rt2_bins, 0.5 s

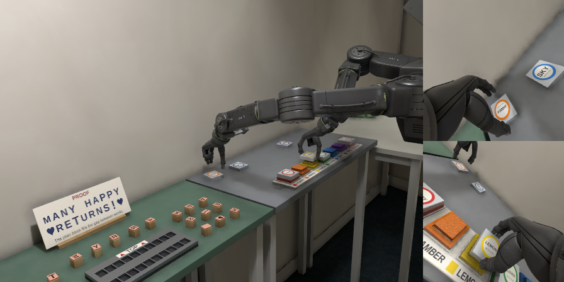R 440 70 59, 0 -1 -100, 100 0 0, 49, tips 12 9 105, 20 70 105, 5 71 105, -8 35 47, -18 35 42. L 673 342 56, 0 0 -100, -98 19 0, 65, tips 12 0 105, 20 -78 106, 5 -78 105, -8 -34 55, -18 -33 50. Base. Camera -230 1364 555, 64 -71 -29, -75 -66 -5

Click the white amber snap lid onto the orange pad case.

0 127 127 124 128 129 127 149 128 128 128 128 128 128 128 128 128 128 128 128 128 128 128 130 130 123 129 129 125 49 128 128 128 128 128 128 128 128 128 128 128 128 128 128 128 128 128 128
